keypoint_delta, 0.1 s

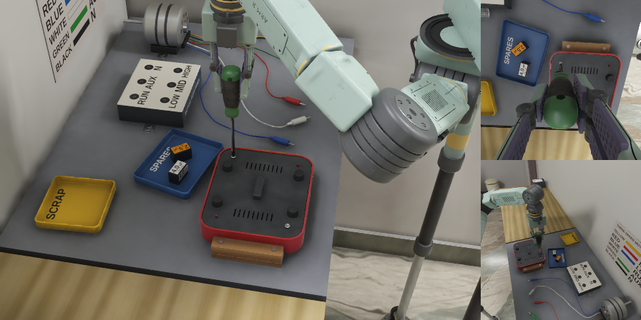R -14 663 904, 0 100 0, 99 0 -13, 31. Base. Camera 886, 0 68 73, 100 0 0

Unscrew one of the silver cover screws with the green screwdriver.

R500500501534500504466500494 B500500500
